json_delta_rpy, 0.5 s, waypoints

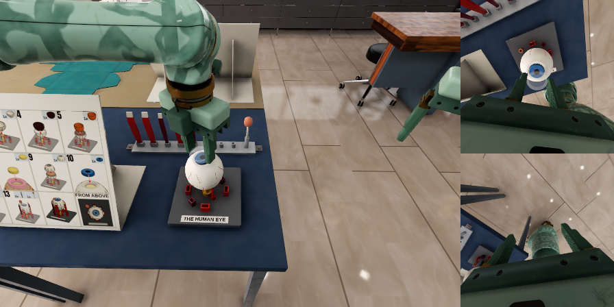R 455 -353 220, 1 -1 -100, -56 -83 0, 93. L 466 69 182, -1 1 -100, -54 -84 0, 40. Base. Camera 180 1 489, 67 2 -74, 3 -100 0

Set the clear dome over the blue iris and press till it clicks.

{"right": {"position": {"x": -0.4, "y": 0.7, "z": 0.4}}, "left": {"position": {"x": 9.9, "y": -2.6, "z": -6.7}, "rotation": {"roll": -0.4, "pitch": -0.2, "yaw": 0.0}, "grip": 0.27}}
